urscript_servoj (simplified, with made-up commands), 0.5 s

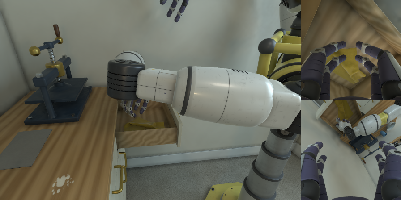R joints 159 10 -122 81 -27 60 136, 653 86 1361, 39 42 -82, -20 91 37, 202, tips 29 -117 235, 29 116 235, -29 116 235, -29 -116 235. L joints 98 31 -104 86 -86 78 -42, 798 224 741, 7 0 -100, -12 -99 0, 34, tips 30 30 234, 29 -30 234, -29 -30 234, -29 30 234. Torso joints 483. Camera 82 948 1350, 56 -69 -46, -78 -62 -1
right: servoj([2.7690, 0.1780, -2.1376, 1.4130, -0.4788, 1.0522, 2.3800])
right: rq_move(0)
right: set_thumb([0.029, -0.117, 0.235])
right: set_index([0.029, 0.116, 0.235])
right: set_middle([-0.029, 0.116, 0.235])
right: set_ring([-0.029, -0.116, 0.235])
left: servoj([1.7068, 0.5329, -1.8117, 1.5095, -1.5002, 1.3632, -0.7260])
left: rq_move(212)
left: set_thumb([0.030, 0.030, 0.234])
left: set_index([0.029, -0.030, 0.234])
left: set_middle([-0.029, -0.030, 0.234])
left: set_ring([-0.029, 0.030, 0.234])
set_torso([0.483])

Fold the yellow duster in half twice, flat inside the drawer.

left: servoj([1.6694, 0.5343, -1.8248, 1.5034, -1.5301, 1.3300, -0.6967])
left: set_index([0.029, -0.030, 0.235])
left: set_middle([-0.029, -0.031, 0.234])
